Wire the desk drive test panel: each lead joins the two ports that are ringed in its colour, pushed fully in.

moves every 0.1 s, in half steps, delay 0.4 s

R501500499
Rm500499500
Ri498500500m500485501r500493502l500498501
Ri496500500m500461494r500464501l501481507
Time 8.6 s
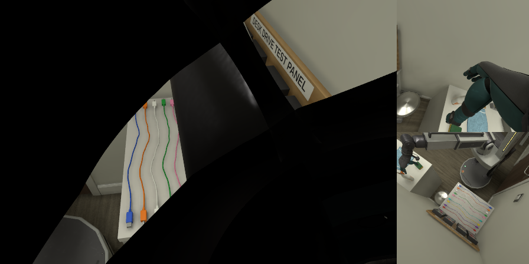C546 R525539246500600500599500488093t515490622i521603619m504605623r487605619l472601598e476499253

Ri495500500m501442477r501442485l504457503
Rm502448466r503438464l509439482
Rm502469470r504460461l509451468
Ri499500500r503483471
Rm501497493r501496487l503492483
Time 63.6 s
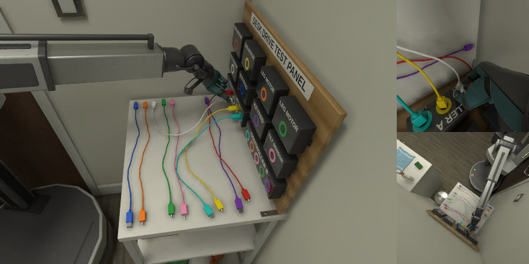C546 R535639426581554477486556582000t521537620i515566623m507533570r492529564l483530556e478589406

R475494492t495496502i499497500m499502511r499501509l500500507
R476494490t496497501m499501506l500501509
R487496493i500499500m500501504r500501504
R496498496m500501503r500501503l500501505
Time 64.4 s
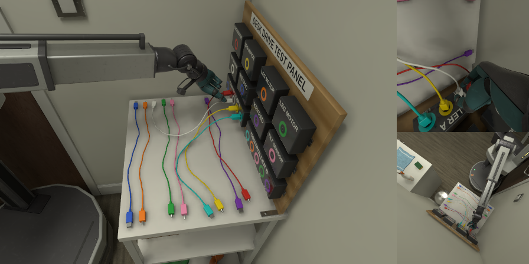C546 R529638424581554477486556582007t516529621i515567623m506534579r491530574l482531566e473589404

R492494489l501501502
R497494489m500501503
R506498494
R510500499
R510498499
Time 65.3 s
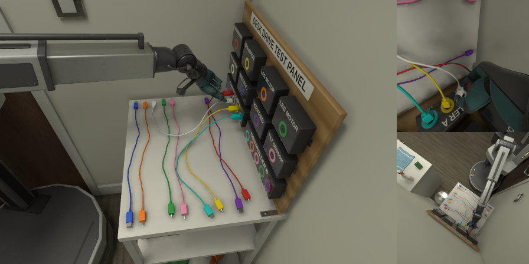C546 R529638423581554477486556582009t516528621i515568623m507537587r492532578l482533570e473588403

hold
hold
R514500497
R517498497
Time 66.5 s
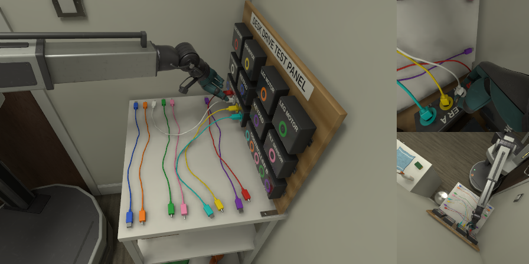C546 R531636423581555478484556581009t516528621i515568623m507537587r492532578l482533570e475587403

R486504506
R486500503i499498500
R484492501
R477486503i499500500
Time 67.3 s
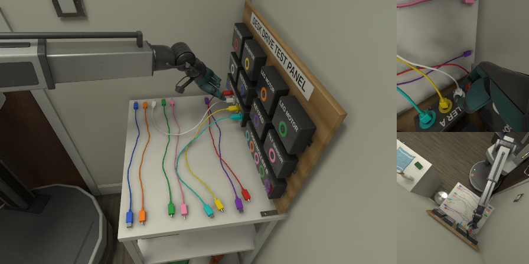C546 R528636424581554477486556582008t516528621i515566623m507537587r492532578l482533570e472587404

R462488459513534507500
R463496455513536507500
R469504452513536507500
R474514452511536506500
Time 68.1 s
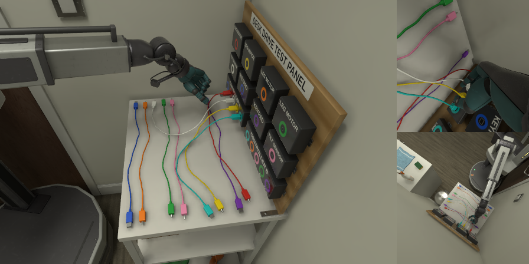C546 R513631411564564457516544588009t515527621i515567623m507537587r492532578l482533570e457581399

R499528476507520504500
R500514486504510501500
hold
hold
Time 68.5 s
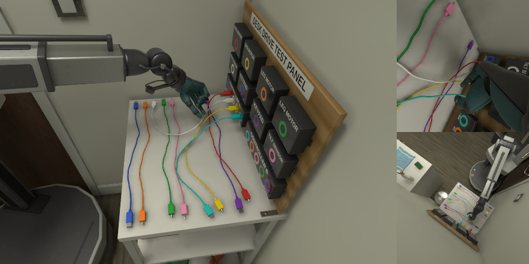C546 R509637403551570449535537586010t515527621i515567623m507537587r492532578l482533570e455585394

hold
R501494499
R501482499e501482501
R501466499e501466501
R501452499e501452501
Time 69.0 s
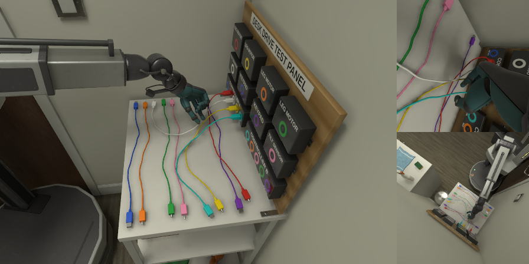C546 R509641399545572447543535583010t515527621i515567623m507537587r492532578l482533570e455588392

R501446499e501448501
R501454499e501454501
R500462497e501460501
R500470497e500468500
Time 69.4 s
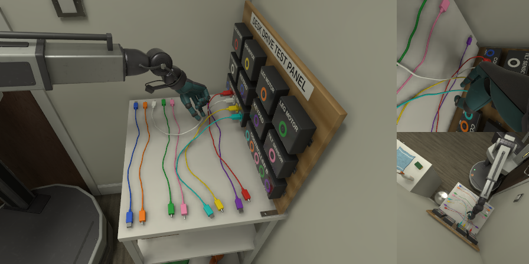C546 R509636399545572447542535583010t515527621i515567623m507537587r492532578l482533570e455584392

R501482499e501480501
R501494499
hold
hold
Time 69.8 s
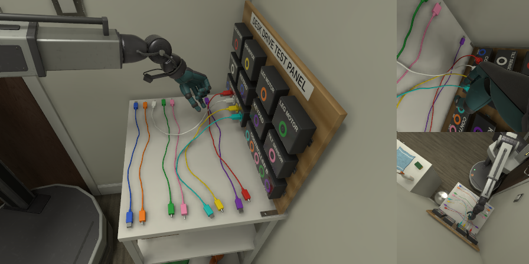C546 R509627400545572447542535583010t515527621i515567623m507537587r492532578l482533570e455574392

hold
hold
B495503500
B487507500
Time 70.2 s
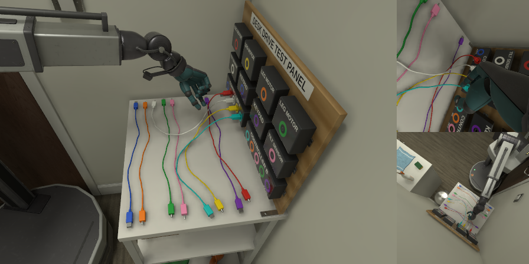C546 R509625400545572447542535583010t515527621i515567623m507537587r492532578l482533570e455572392

B482510500
B485508500
hold
hold
hold
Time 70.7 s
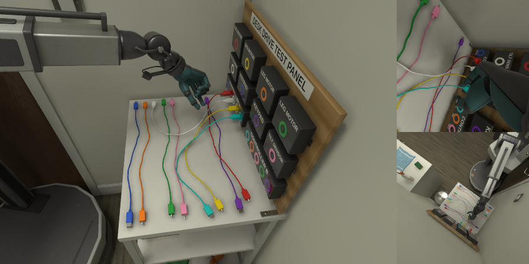C546 R507626401545572447542535583010t515527621i515567623m507537587r492532578l482533570e453572394

hold
hold
hold
hold
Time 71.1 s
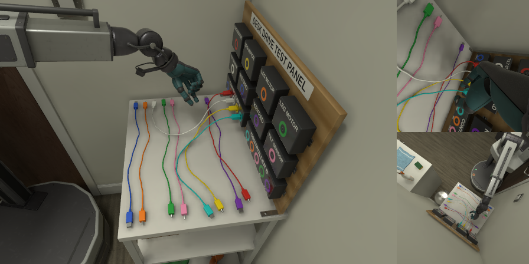C546 R503625404545572447542535583010t515527621i515567623m507537587r492532578l482533570e450572396

R486506472501508496500
R472514443501518493500
R459520422501526490500
R453522414501530487500
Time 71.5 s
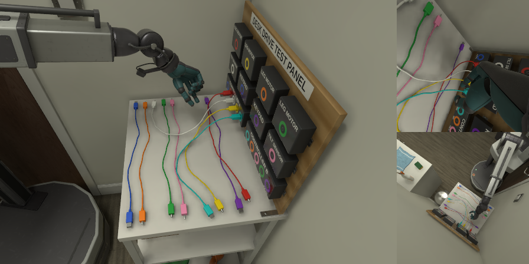C546 R503625404545572447542535583010t515527621i515567623m507537587r492532578l482533570e449572396

R449522407501532487500
R449524404501534487500
R450524405501534487500
R450524405500534486500
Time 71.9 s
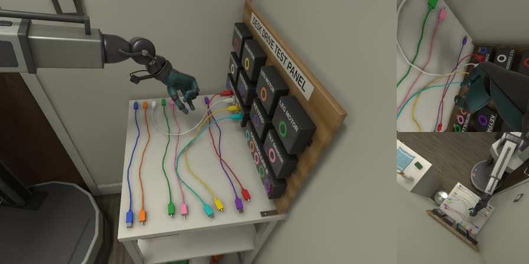C546 R499627396543571444551533580010t515527621i515567623m507537587r492532578l482533570e443575390

R450526405500534486500
R450528405500534489500
R452530404500534489500
R450532405501534487500
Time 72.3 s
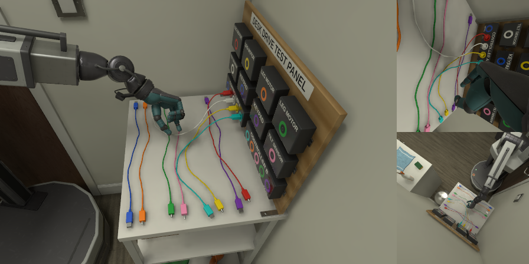C546 R487632374534568435573525564010t515527621i515567623m507537587r492532578l482533570e429581379

R450538408500532486500
R452542410499532487500
R456544419500530489500
R462542431501526490500
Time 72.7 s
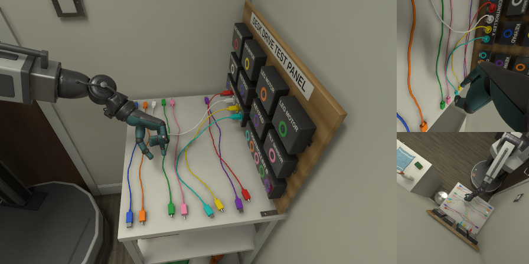C546 R476638354524565428588517544010t515527621i515567623m507537587r492532578l482533570e419587369

R467538445501520493500
R474530458500516494500
R487518476
R497506492
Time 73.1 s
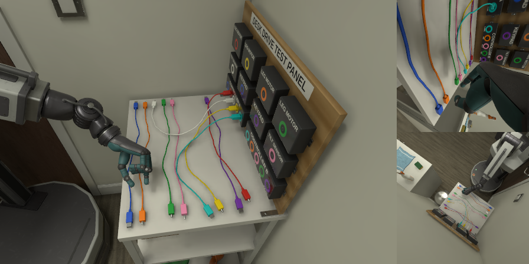C546 R465646336514564425597507524010t515527621i515567623m507537587r492532578l482533570e411596360

R501500499500500500500
hold
hold
R504506484500498500500
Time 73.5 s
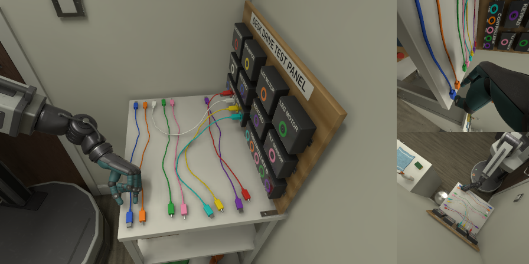C546 R459652327508564424599503513010t515527621i515567623m507537587r492532578l482533570e408602356

R506512472500494500500
R506520469500494500500
R504524473500496500500
R504522482
R503518492500498500500
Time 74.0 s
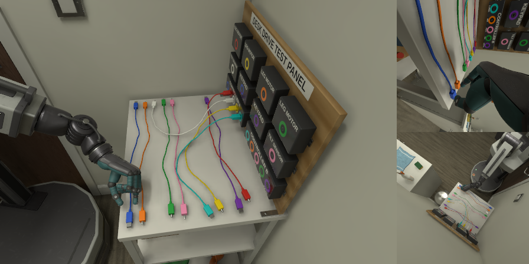C546 R460653326509564424599502513010t515527621i515567623m507537587r492532578l482533570e408602355

R503512497
hold
hold
Rt500501501i500498500
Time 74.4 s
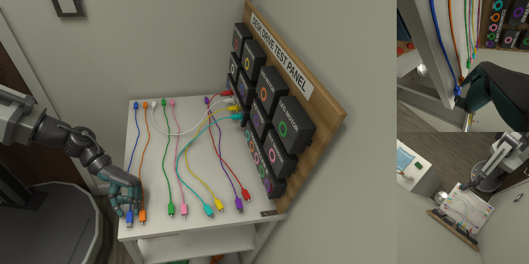C546 R460657320511564424599502516010t515527621i515567623m507537587r492532578l482533570e408606350

Rt500504500i501495499
Rt500508500i501495499
Rt500505500
Rt500504500i500496499
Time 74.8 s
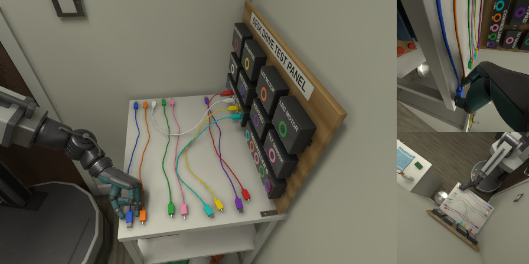C546 R461658320512564424599502517010t515527621i515567623m507537587r492532578l482533570e408607350

Rt500501500i499504501
Rt501507497i500499500m500499497r500499497l500499498
Rt501512495i501492498m500498496r500499496l501499496
Rt502515494i502487497m500498496
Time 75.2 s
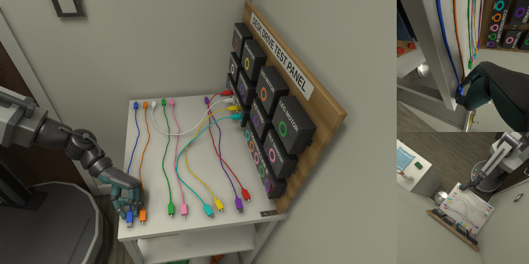C546 R461658320512564424599502517002t515533622i516563622m507537587r492532578l482533570e408607350

Rt501512496m500498496r500499496l502500496
Rm500498496r500499496l502500496
Rm500498496r500499496
Rm500499496r500499496l501499496
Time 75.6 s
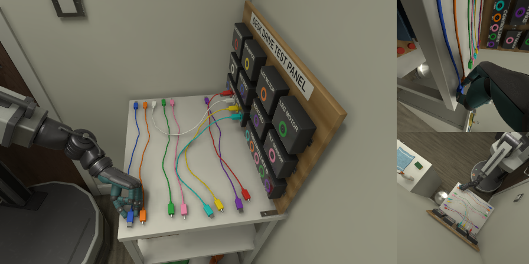C546 R461658320512564424599502517000t515536621i516564622m507535584r492531576l482532568e408607350

R501498499m500499496r500499496l500499496
R500488497m500499496r500499496
R503474500m500499496r500499496l500500497
R518460507500496503500m500499496r500499496
R537450514499490504500
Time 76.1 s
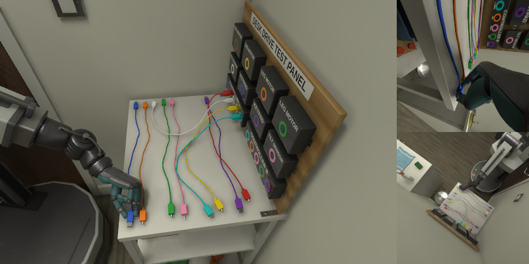C546 R461658320512564424599502517000t515537621i516564622m507533579r492530571l484531563e408607350

R551436523497484503500m500500497r500500497l501500499
R558426530497482503500
R558422538497478503500
R555422544497476503500m500500498r499501497
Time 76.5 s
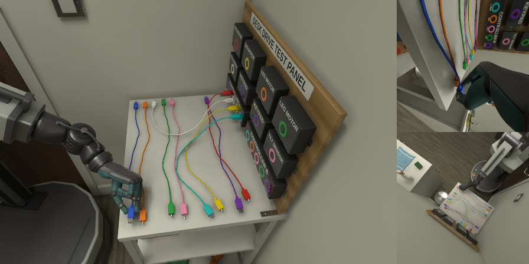C546 R463652321512564424598504519000t515537621i516564622m507532574r492528566l483531558e409603350

R550426552499474501500
R547432561499472501500
R543444573501468501500
R540458582501466501500
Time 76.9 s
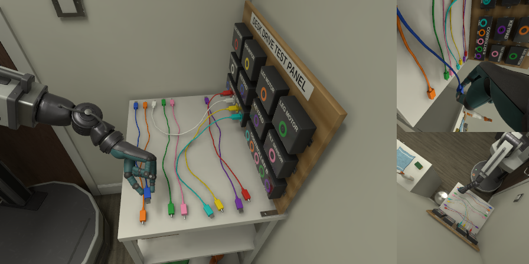C546 R475636329521563425594507532000t515537621i516564622m507532572r492528565l484531557e416591352

R534472590501466501500
R528484596503466500500
R526494599504466501500
R523500599504466501500
